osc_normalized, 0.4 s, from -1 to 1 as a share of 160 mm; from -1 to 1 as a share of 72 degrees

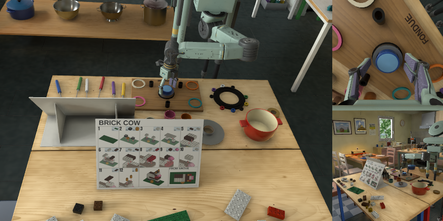R 528 -259 57, 0 0 -100, -69 72 0, 84. Base. Camera 1750 -464 1139, -69 12 -71, 8 99 9

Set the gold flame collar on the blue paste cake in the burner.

[0.016, 0.070, 0.285, 0.000, 0.000, 0.000, -0.40, 0.000, 0.000, 0.000]
